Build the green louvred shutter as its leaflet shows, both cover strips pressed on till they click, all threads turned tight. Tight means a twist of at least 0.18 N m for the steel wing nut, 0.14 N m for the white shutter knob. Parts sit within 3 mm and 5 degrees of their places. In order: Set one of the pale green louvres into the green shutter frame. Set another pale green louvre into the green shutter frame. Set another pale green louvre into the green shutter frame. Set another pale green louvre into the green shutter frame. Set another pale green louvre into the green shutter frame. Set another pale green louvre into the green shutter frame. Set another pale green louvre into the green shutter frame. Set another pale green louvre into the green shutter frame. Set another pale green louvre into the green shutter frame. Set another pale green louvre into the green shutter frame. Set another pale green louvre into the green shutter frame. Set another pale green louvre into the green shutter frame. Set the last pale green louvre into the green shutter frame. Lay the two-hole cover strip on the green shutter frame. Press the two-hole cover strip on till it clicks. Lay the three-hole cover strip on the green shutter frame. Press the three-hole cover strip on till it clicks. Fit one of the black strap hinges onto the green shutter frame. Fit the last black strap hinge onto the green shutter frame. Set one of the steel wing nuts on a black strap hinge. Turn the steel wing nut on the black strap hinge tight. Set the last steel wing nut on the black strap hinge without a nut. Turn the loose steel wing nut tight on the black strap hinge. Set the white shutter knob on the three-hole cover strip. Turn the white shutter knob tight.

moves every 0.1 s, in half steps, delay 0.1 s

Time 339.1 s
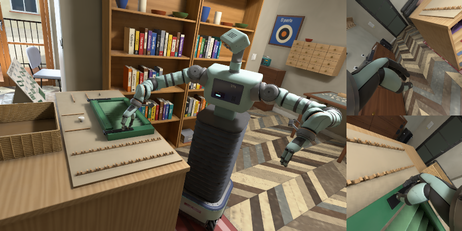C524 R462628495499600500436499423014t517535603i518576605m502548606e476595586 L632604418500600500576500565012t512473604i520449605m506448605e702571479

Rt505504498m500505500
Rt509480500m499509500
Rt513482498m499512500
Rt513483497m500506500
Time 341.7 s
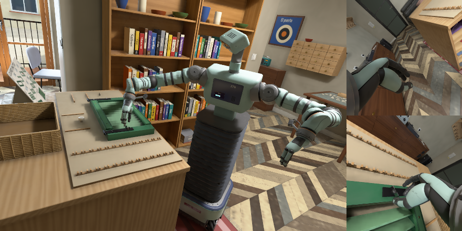C524 R457622500500600500492500400030t519522605i518576605m503555605e475593592 L632604418500600500576500565012t512473604i520449605m506448605e702571479

R483504513500448500500
R484502511500450500500
R484502511502452500500
R486502509502460500500
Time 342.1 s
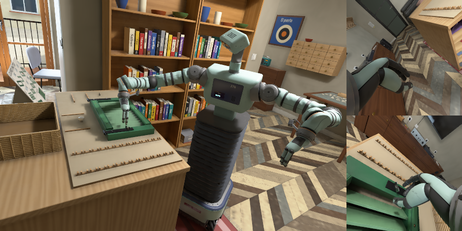C524 R455622503500600500530500405030t519522605i518576605m503555605e475592588 L632604418500600500576500565012t512473604i520449605m506448605e702571479

R489502506500470500500
R492504500500484500500
hold
R494504499
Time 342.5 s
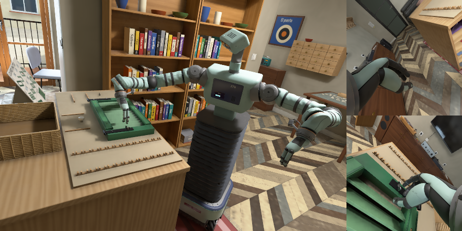C524 R454622504500600500543500410030t519522605i518576605m503555605e475592585 L632604418500600500576500565012t512473604i520449605m506448605e702571479

hold
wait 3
R493504496
hold
hold
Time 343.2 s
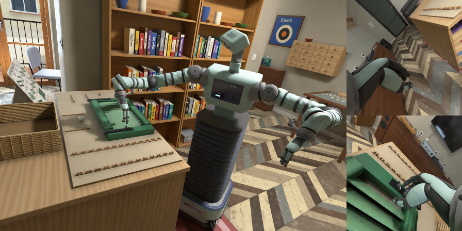C524 R454622504499600500543500410029t519523605i518576605m503554605e475592585 L632604418500600500576500565012t512473604i520449605m506448605e702571479

hold
Rt500501500m500499500
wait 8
R499504494500514500500
R502504490500530500500
R506506489500540500500
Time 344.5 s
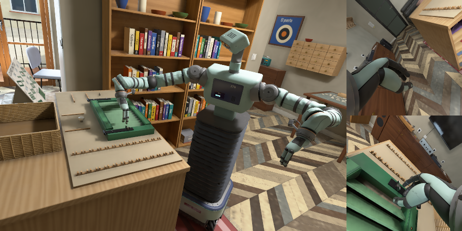C524 R454622503499600500533500405029t519523605i518576605m503554605e475592587 L632604418500600500576500565012t512473604i520449605m506448605e702571479

R509508487500546498500
R507508487500550498500
R507508487498550500500e497494524
R507508487498548500500e499494516
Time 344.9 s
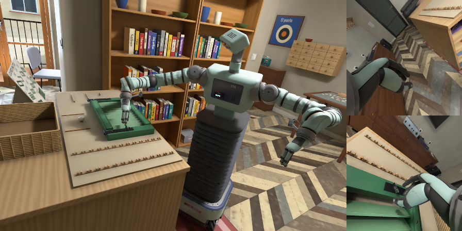C524 R457623501500600500495500400029t519523605i518576605m503554605e474592592 L632604418500600500576500565012t512473604i520449605m506448605e702571479

R507506487500548500500e496488507
R507506487500550500500e496488499
R509508487500550500500
R509506485500550500500
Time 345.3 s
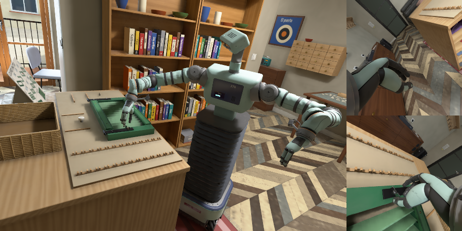C524 R460623498500600500459500409029t519523605i518576605m503554605e474592591 L632604418500600500576500565012t512473604i520449605m506448605e702571479

R507506485500550498500
R507508487500546498500
R506512489500542500500
R504522493500526500500
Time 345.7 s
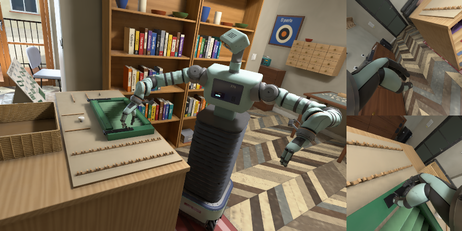C524 R462624495500600500429500429029t519523605i518576605m503554605e475593586 L632604418500600500576500565012t512473604i520449605m506448605e702571479

R498530498500510500500
R496522499
R496510499m501499500
Rm501498500
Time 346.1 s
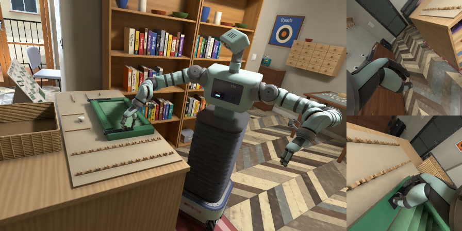C524 R462628495500600500426500433029t519523605i518576605m504554606e476594585 L632604418500600500576500565012t512473604i520449605m506448605e702571479

Rm501498499
Rm501497499
hold
Rt500512499m500498500
Rm499489499
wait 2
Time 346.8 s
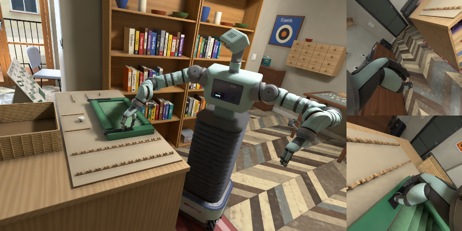C524 R462628495500600500426500433019t519533604i518576605m503552607e475594585 L632604418500600500576500565012t512473604i520449605m506448605e702571479

Rt500503499
Rt500506498
Rt500508497
Rt500510495
Rt500510495
Rt501511494
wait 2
